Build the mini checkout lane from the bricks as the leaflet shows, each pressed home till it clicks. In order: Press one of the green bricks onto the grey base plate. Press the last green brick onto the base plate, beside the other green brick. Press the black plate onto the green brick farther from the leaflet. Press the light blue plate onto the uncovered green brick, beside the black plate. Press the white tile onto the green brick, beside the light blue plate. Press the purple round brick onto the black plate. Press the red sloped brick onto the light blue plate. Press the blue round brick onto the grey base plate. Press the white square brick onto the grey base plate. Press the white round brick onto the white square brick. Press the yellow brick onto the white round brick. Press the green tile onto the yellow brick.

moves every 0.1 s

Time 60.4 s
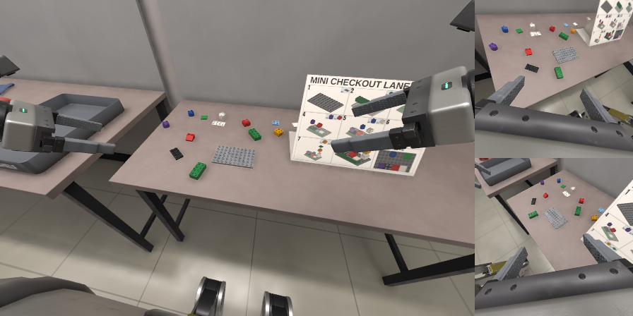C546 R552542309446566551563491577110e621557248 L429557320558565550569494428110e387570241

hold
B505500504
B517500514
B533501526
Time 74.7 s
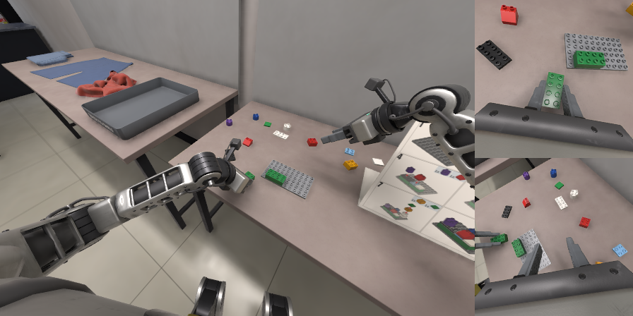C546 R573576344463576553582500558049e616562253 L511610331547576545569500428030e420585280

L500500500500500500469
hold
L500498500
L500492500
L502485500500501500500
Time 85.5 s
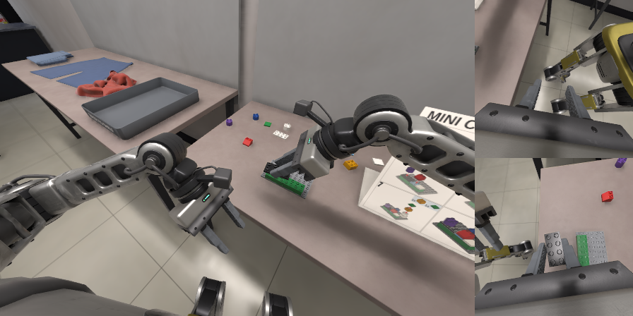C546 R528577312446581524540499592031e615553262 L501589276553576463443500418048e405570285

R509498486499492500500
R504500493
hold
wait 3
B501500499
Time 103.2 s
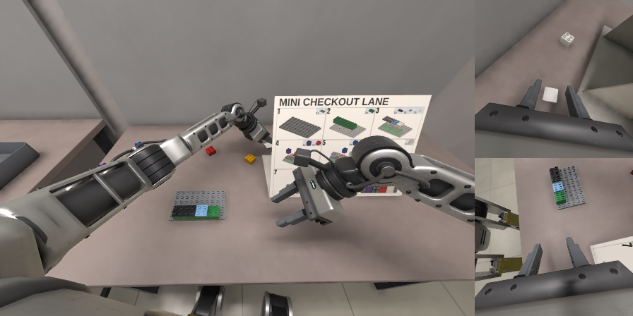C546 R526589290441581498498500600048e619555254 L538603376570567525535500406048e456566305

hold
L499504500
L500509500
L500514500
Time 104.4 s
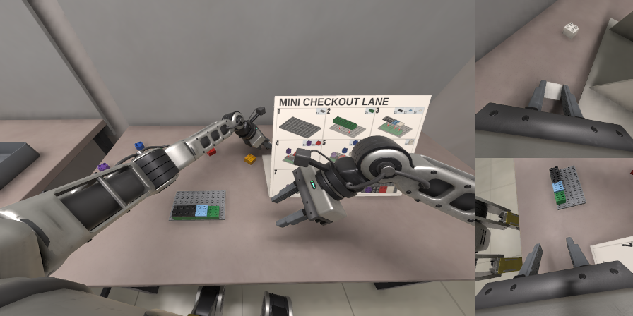C546 R526589290441581498498500600048e619555254 L538611376570567526535500406031e458567304

L500500500500500500490
L500499500500500500490
L499496500500500500490
L498491498
L495485491500502500500
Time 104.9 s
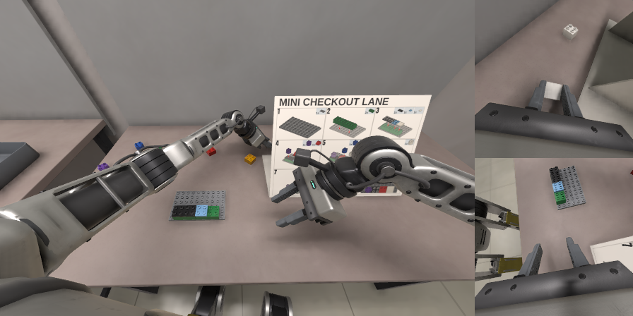C546 R526589290441581498498500600048e619555254 L538609376570567526535500406030e456567304

L489481484500503500500
L482480473500503500500
L477481464500504500500
L474484459500506500500e457511486
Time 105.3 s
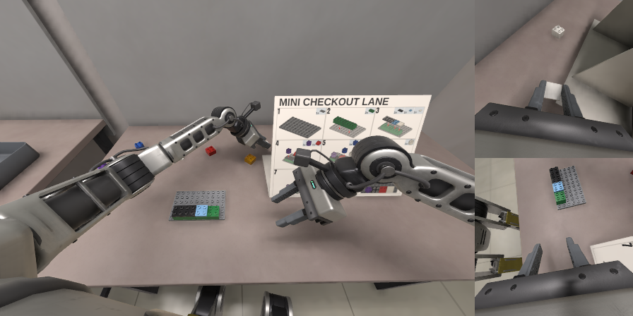C546 R526589290441581498498500600048e619555254 L530600365571567523531501405030e440571302

L472487457499507500500
L471490455499506500500
L471491454500506500500
L471493454500506500500
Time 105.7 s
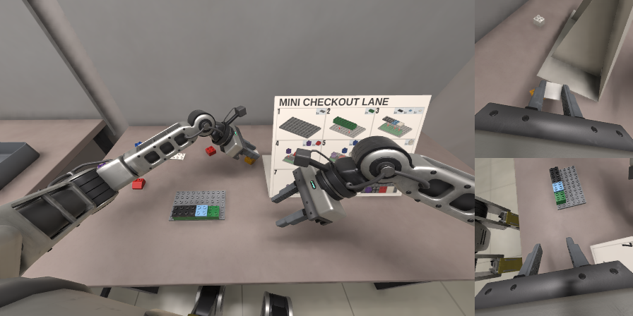C546 R526589290441581498498500600048e619555254 L518595345572567517522501402030e421574294

L470495454499506500500
L470497455499507500500
L470498454499507499500
L470500454499506499500
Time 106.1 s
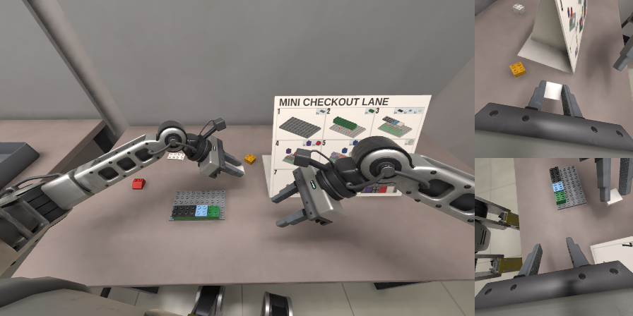C546 R526589290441581498498501600048e619555253 L504594325574567510513500401030e403571282

L471502455500506500500
L473505458500506500500
L475509461500505500500
L480512470500504500500
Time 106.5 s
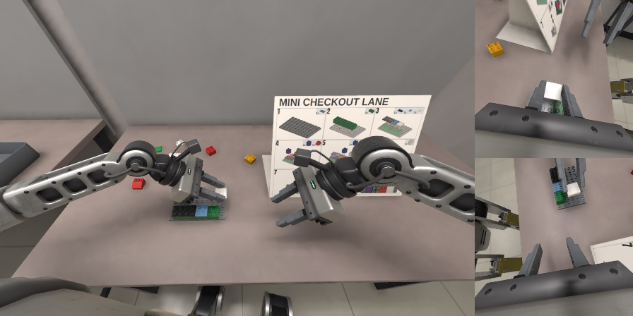C546 R526589290441581498498500600048e619555254 L492596306574567504505500400030e388562269

L486514480499503500500
L493512489499502500500
L497509496
hold
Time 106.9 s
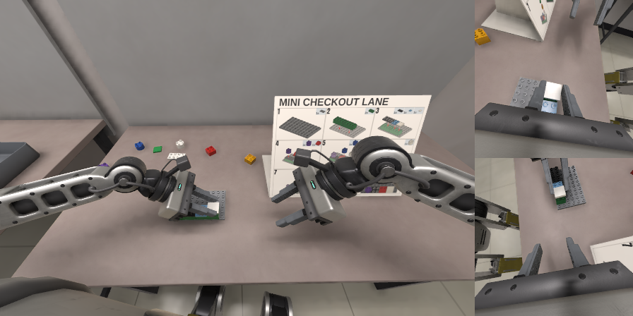C546 R526589291441581498498500600048e619555254 L488601300574567501502500400030e384558264

hold
hold
L500503500
L500505500
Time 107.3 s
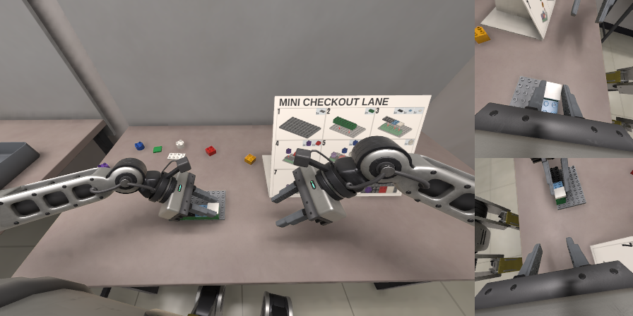C546 R526589290441581498498500600048e619555254 L488602300574567501502500400030e384558264

L500505500
L500503500
L500502500
L499501500
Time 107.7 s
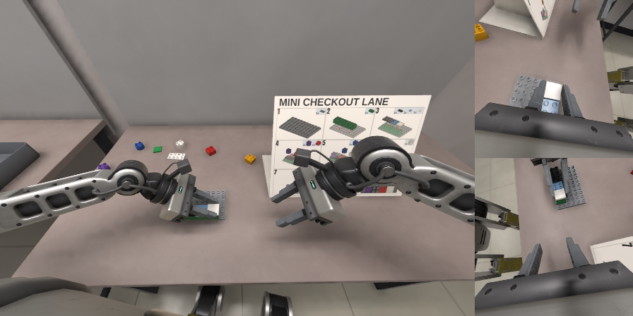C546 R526589290441581498498500600048e619555254 L488603300574567501502500400030e385559264

L499501500
L499502500
L500505500
L500508499500500501500
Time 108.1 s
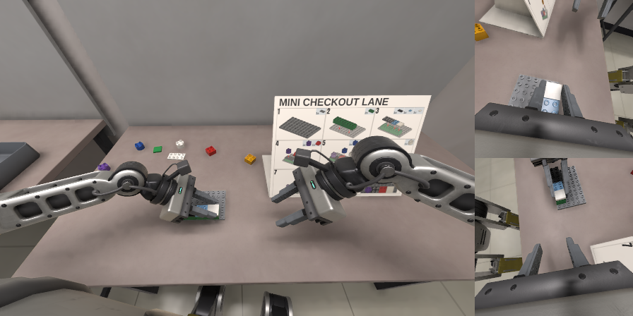C546 R526589291441581499498500600048e619555254 L488604300574567501502500400030e385559264

L499511499
L499511498499500502500
L498511498
L498511498498500503500
hold
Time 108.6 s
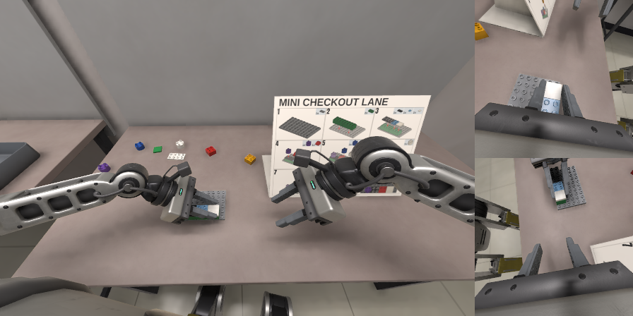C546 R526589291441581499498500600048e619556254 L488605300574567502502501400031e385559264

hold
L499505499499500502500
L500501500499500501517
L500500500500500500500
hold
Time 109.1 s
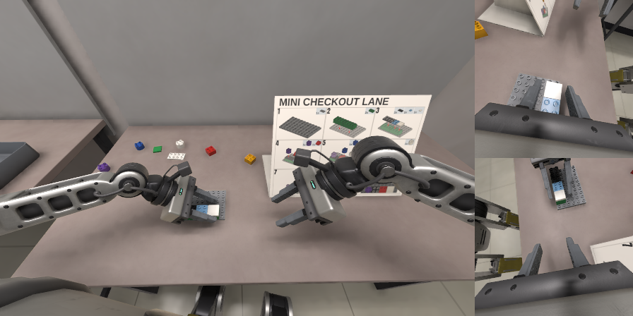C546 R526589290441581498498500600048e619555254 L488605300574567502502500400048e385559263

hold
L500499500
L500496500
L499491500
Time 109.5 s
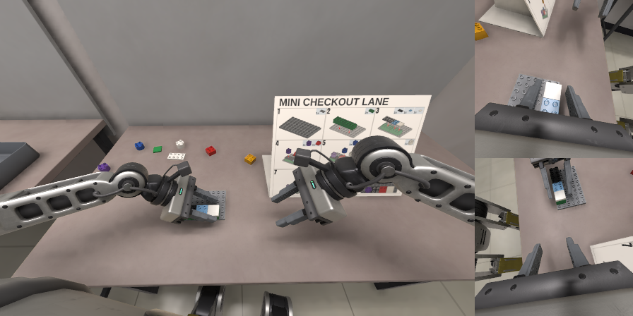C546 R526589291441581498498500600048e619555254 L488604300574567502502500400048e385559264

L494484503499499501500
L487479506499498501500
L476479510500496500500
L466482514500493501500
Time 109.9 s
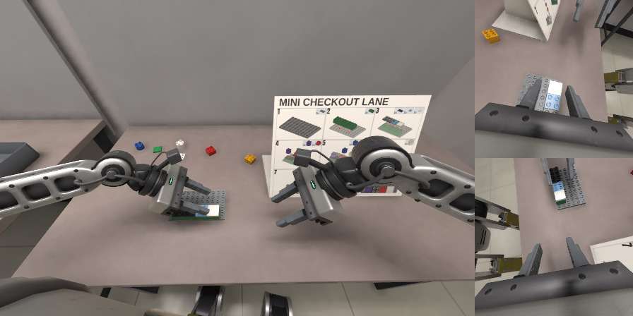C546 R526589290441581498498500600048e619555254 L482596302574567504506500400048e381549262

L458487517499492502500
L453492520499492502500
L450495522499491501500
L450495522500490501500
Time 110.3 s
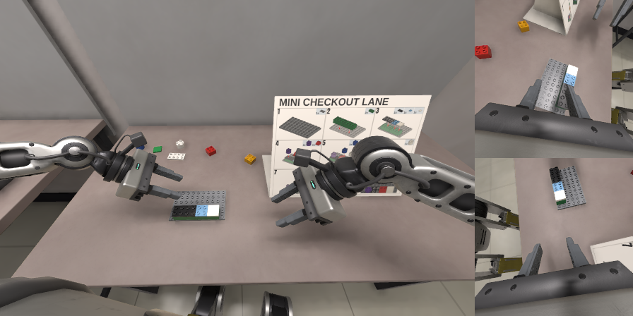C546 R526589290441581498498500600048e619555254 L462592311571570512518499402048e377524257

L449496522500490502500
L449498522499490502500
L450500521499491502500
L450501521499491502500
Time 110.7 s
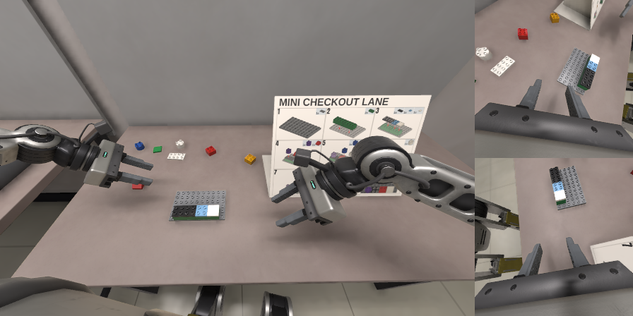C546 R526589290441581498498500600048e619555254 L439591321566572522533499406048e377513253

L450501521499491502500
L449502521499491502500
L449504521500490502500
L450506521500490502500
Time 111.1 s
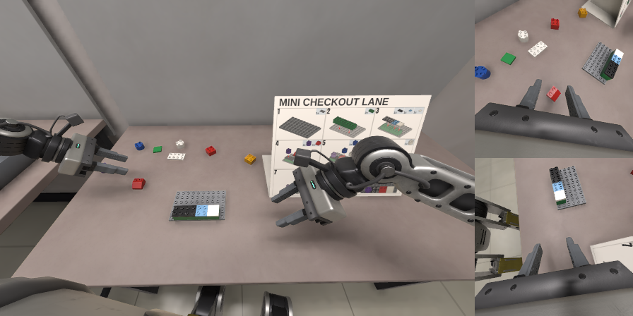C546 R526589290441581498498500600048e619555254 L416591330560574531546499411048e377514251

L450507521499491502500
L450508521499491502500
L453511520499491502500
L457514517499492502500
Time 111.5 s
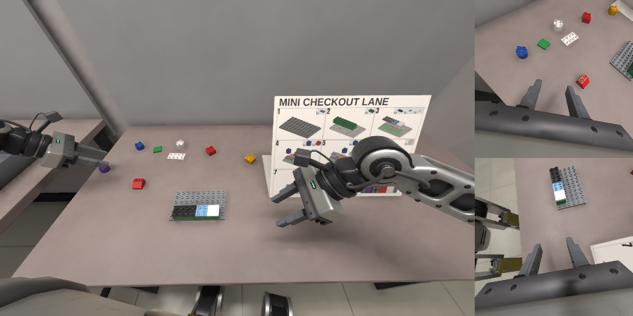C546 R526589291441581499498500600048e619555254 L392596340553576538559499420048e376525256

L467516513500493502500
L478515510500495502500
L488512506
L495508502
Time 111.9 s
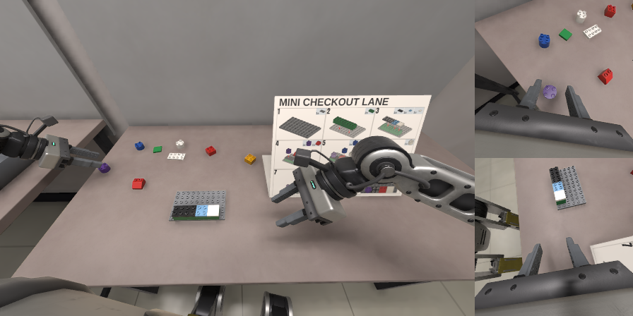C546 R526589290441581498498500600048e619555254 L384601344549577541564500423048e377531258

L499504500
hold
hold
hold
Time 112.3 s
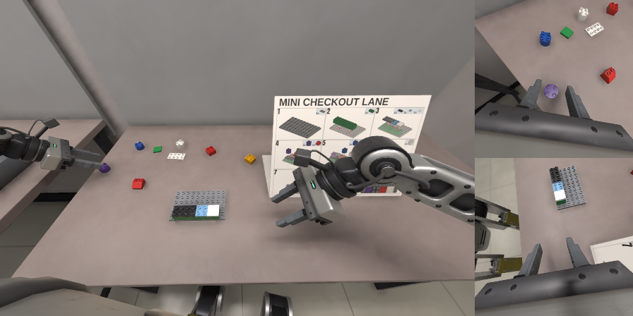C546 R526589290441581498498500600048e619555254 L383602344549577541564500423048e377531258

L500504501
L501508501
L501513501
L500516501
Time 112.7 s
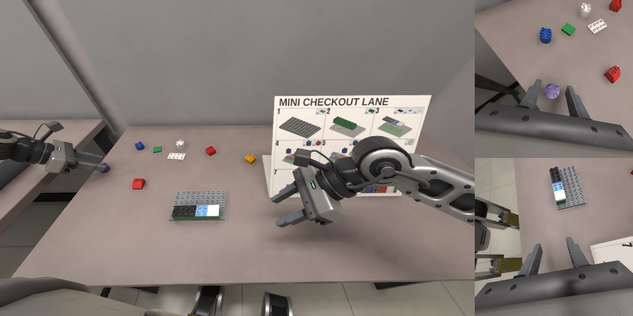C546 R526589291441581498498500600048e619555254 L383607344549577541564500423048e377533259

L500514501
L500508500
L500504500
L500501500
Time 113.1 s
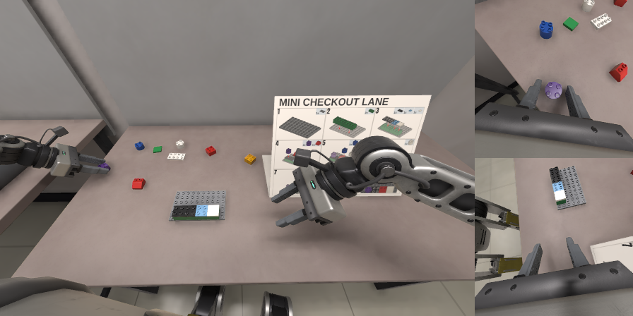C546 R526589290441581498498500600048e619555254 L383610344549577541564500423048e377537260

hold
L500499500500500500460
L500500500500500500460
L500500500500500500464
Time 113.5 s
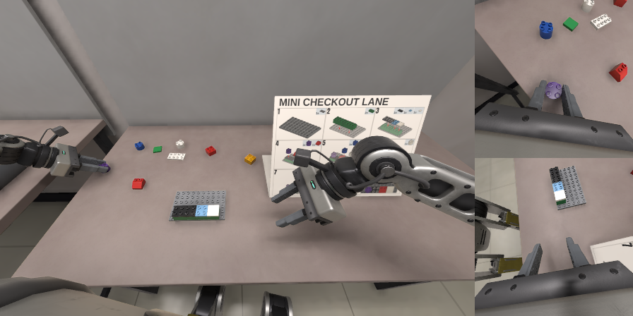C546 R526589290441581498498500600048e619555254 L384610344549577541564500423030e377537260

hold
L500499500
L501495500
L504489500
L513481499500502500500
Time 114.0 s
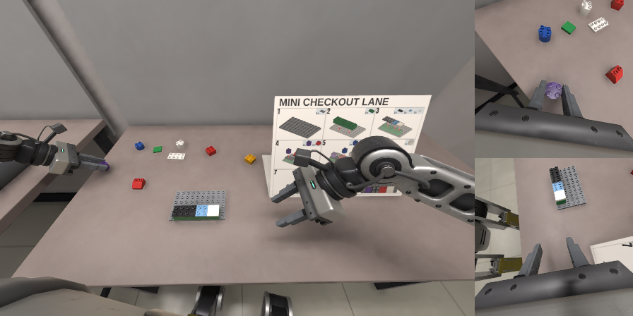C546 R526589290441581498498500600048e619555254 L385607344549577541564500423030e377535259

L525477499500505500500
L538479498500508499500
L548483497500509499500
L552486495500510500500
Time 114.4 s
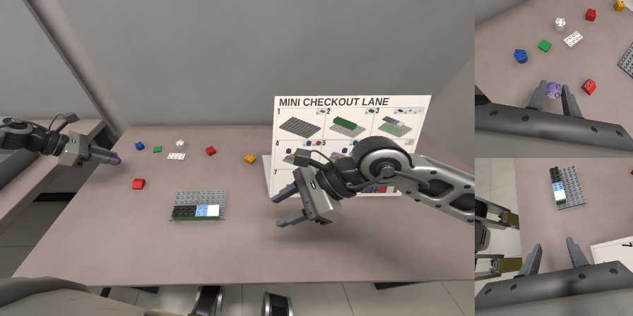C546 R526589290441581498498500600048e619555254 L403598343554577534554500416030e376528258

L553488492500511500500
L552490488500511499500
L551491484500511499500
L550492480500512500500
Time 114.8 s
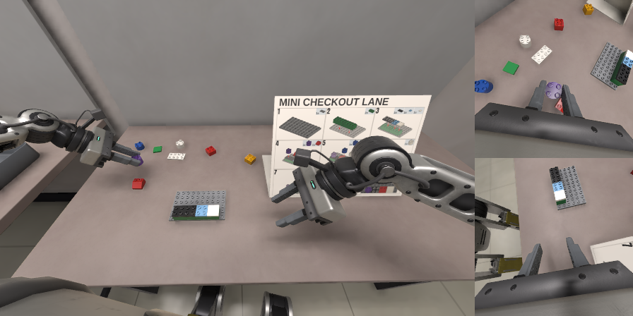C546 R526589290441581498498500600048e619555254 L426594337559577525539500408030e376527257

L548493475500512500500
L545495470500511499500
L542498466500511499500
L540500462500511500500
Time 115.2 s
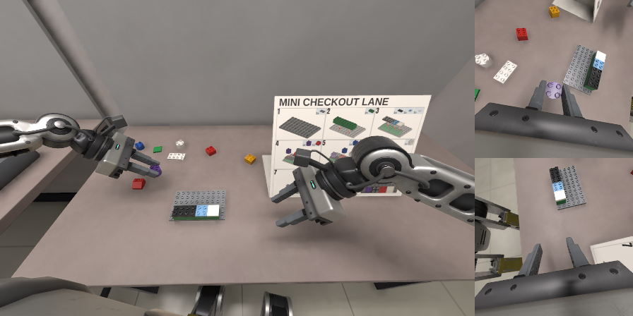C546 R526589290441581498498500600048e619555254 L446592323563577514522500402030e376526257

L537501459500511500500
L534503457500511500500
L531505459499511500500
L525510466499508500500
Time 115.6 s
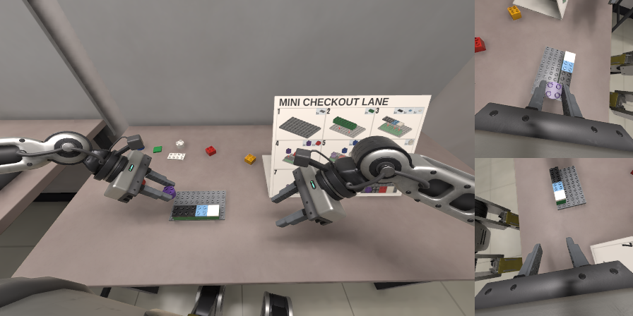C546 R526589291441581498498500600048e619555254 L460594305564577504506500400030e376524256

L518515474500506499500
L510514486
L503510495500501500500
L500505499
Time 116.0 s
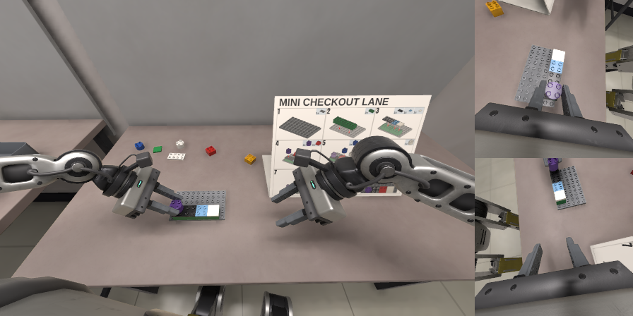C546 R526589290441581498498500600048e619555254 L464599299564576502502500400030e376528258

L500502500
hold
hold
L499503500
